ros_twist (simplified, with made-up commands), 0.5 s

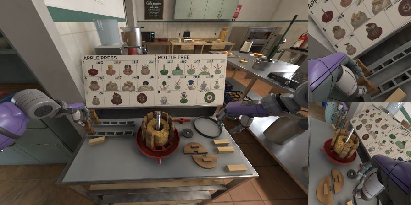R 325 -344 198, 0 0 -100, 82 58 0, 22, tips 15 28 124, 24 65 125, 6 65 125, -10 40 66. L 544 247 132, 0 0 -100, -99 12 0, 22, tips 15 -28 124, 24 -65 125, 6 -66 125, -10 -40 66. Base. Head -12 38. Camera 138 -18 516, 77 -16 -61, -21 -98 0

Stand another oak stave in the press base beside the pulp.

right_twist: {linear: {x: 0.000, y: 0.000, z: 0.000}, angular: {x: 0.00, y: 0.00, z: 0.00}}
right_gripper: {position: 0.022}
right_thumb: {thumb_x: 0.000, thumb_y: 0.000, thumb_z: 0.000}
right_index: {index_x: 0.000, index_y: 0.000, index_z: 0.000}
right_middle: {middle_x: 0.000, middle_y: 0.000, middle_z: 0.000}
right_ring: {ring_x: 0.000, ring_y: 0.000, ring_z: 0.000}
left_twist: {linear: {x: 0.003, y: 0.002, z: -0.003}, angular: {x: 0.00, y: 0.00, z: -0.03}}
left_gripper: {position: 0.007}
left_thumb: {thumb_x: 0.000, thumb_y: -0.017, thumb_z: 0.000}
left_index: {index_x: 0.000, index_y: 0.015, index_z: 0.000}
left_middle: {middle_x: 0.000, middle_y: 0.018, middle_z: 0.000}
left_ring: {ring_x: 0.000, ring_y: 0.000, ring_z: 0.000}
cmd_vel: {linear: {x: 0.000, y: 0.000}, angular: {z: 0.000}}
head: {pan: 0.00, tilt: 0.00}
